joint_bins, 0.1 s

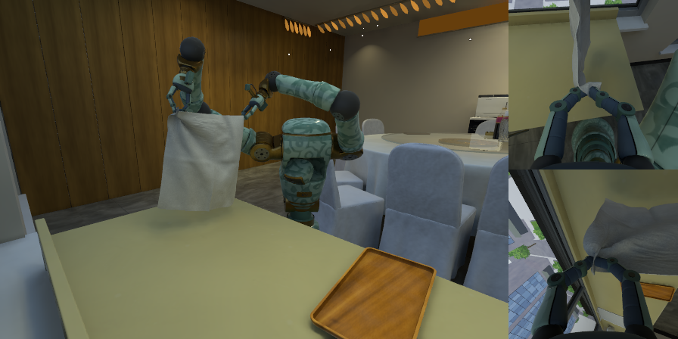R joints 163 61 -111 78 93 -113 -121, 382 -392 1143, 35 -22 -91, -56 73 -39, 0, tips 0 -4 95, 0 5 93. L joints 133 -14 -58 97 -97 86 -25, 222 -231 1113, 41 -60 -69, -83 -56 -1, 0, tips 0 0 94, 0 -6 97. Torso joints 233. Camera 1083 -163 1152, -97 -4 -24, -3 100 -1

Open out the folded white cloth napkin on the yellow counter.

131 132 127 131 124 126 120 0 128 128 128 128 128 128 138 126 127 118 137 124 125 0 128 128 128 128 128 128 128
